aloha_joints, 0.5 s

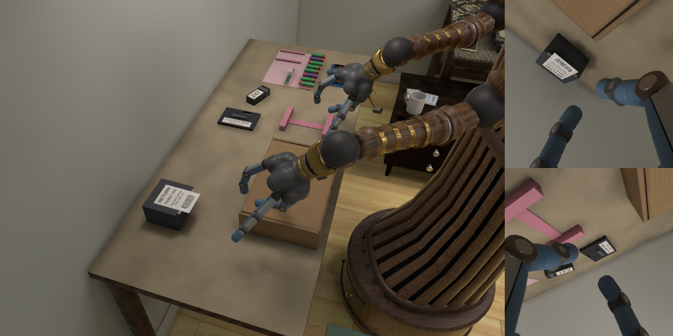R joints -24 -28 -5 122 -33 -67 38, 453 -166 975, 60 -20 -77, 79 -1 62, 40, tips 0 -30 179, 146 0 158, 0 30 179, -146 0 157. L joints 95 -15 -73 103 15 -66 -50, 695 246 994, 65 -20 -74, -68 28 -67, 30, tips 0 24 179, 146 0 158, 0 -25 179, -146 0 158. Torso joints 644. Base. Camera 692 925 1776, 0 -71 -71, -100 1 -1
[1.651, -0.259, -1.275, 1.789, 0.260, -1.155, -0.867, 0.15, 0.000, 0.024, 0.179, 0.146, 0.000, 0.158, 0.000, -0.025, 0.179, -0.146, 0.000, 0.158, -0.421, -0.497, -0.091, 2.130, -0.569, -1.174, 0.669, 0.20, 0.000, -0.030, 0.179, 0.146, 0.000, 0.158, 0.000, 0.030, 0.179, -0.146, 0.000, 0.157, 0.644, 0.000, 0.000, 0.000]

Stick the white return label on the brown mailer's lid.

[1.690, -0.237, -1.341, 1.758, 0.266, -1.128, -0.838, 0.15, 0.000, 0.024, 0.179, 0.147, 0.000, 0.157, 0.000, -0.025, 0.178, -0.146, 0.000, 0.158, -0.418, -0.517, -0.081, 2.152, -0.559, -1.162, 0.666, 0.20, 0.000, -0.030, 0.179, 0.146, 0.000, 0.158, 0.000, 0.030, 0.179, -0.146, 0.000, 0.157, 0.644, 0.000, 0.000, 0.000]
